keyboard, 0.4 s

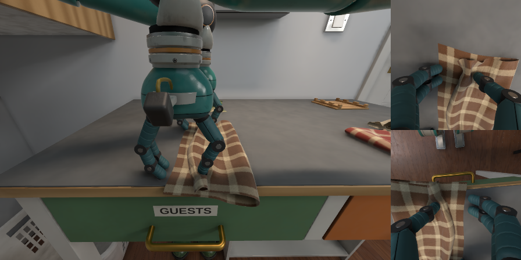R -24 148 181, -1 100 1, -100 -1 3, 48, tips 0 -36 145, 12 29 147, -12 29 147. L 5 148 362, -1 100 1, 100 1 -2, 53, tips 0 39 145, 12 -31 146, -12 -31 147. Base. Head 0 25. Camera 343, 0 42 91, 100 0 0

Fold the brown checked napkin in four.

R> r6 x3 thumb 0 4 0 L> a4 r6 z6 thumb 0 -2 1 index 0 -1 0
